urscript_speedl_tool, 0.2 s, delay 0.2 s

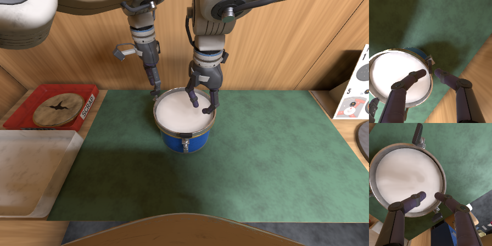R 48 321 298, 0 100 1, 72 1 -69, 17, tips 0 -17 146, 0 16 146. L -104 321 400, 0 100 0, -48 0 88, 16, tips 0 17 146, 0 -16 146. Base. Head 0 53. Camera 527, 0 80 59, 100 0 0

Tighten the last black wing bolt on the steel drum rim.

speedl(in_tool([-0.152, 0.015, 0.000, 0.00, 0.00, -0.68]), a=5) # right
rq_move(221) # right
set_thumb([0.000, 0.000, 0.000]) # right
set_index([0.000, 0.000, 0.000]) # right
speedl(in_tool([0.001, 0.004, 0.001, -0.02, -0.04, -2.08]), a=5) # left
rq_move(221) # left
set_thumb([0.000, 0.000, 0.000]) # left
set_index([0.000, 0.000, 0.000]) # left
set_base([0.000, 0.000, 0.00])
set_head([0.00, 0.00])
